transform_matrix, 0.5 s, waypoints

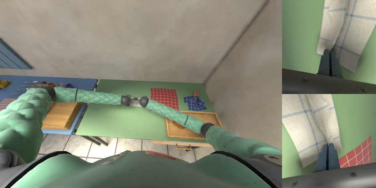R 684 -39 827, 55 -5 -83, 83 -9 55, 2. L 699 129 829, 56 -6 -83, -82 9 -56, 2. Base. Head 0 52. Camera 138 2 1668, 61 0 -79, 0 -100 0
right matrix: 0.104 0.827 0.552 0.684 0.995 -0.088 -0.054 -0.039 0.004 0.555 -0.832 0.827; gripper: 0.002
left matrix: -0.110 -0.824 0.556 0.699 -0.994 0.092 -0.061 0.129 -0.001 -0.559 -0.829 0.829; gripper: 0.002
base: 0.000 0.000 0.000
head: 0.000 0.907

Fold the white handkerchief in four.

right matrix: 0.105 0.910 0.400 0.718 0.994 -0.097 -0.040 -0.041 0.002 0.402 -0.916 0.862; gripper: 0.000
left matrix: -0.110 -0.906 0.408 0.732 -0.994 0.101 -0.045 0.125 0.000 -0.411 -0.912 0.863; gripper: 0.000
